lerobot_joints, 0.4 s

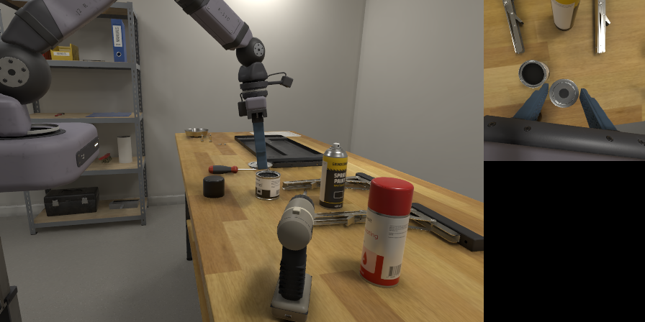R joints -17 38 88 -6 48 37, 549 126 131, 13 -5 -99, -27 -96 1, 69. Torso joints 923. Camera 308 -626 327, 23 94 -24, 97 -24 2
{"j1.pos": -17.0, "j2.pos": 37.7, "j3.pos": 88.2, "j4.pos": -6.3, "j5.pos": 48.1, "j6.pos": 36.6, "grip.pos": 54, "t1.pos": 922.9}

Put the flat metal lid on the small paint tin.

{"j1.pos": -22.4, "j2.pos": 49.1, "j3.pos": 65.9, "j4.pos": -6.0, "j5.pos": 58.9, "j6.pos": 40.3, "grip.pos": 48, "t1.pos": 922.9}
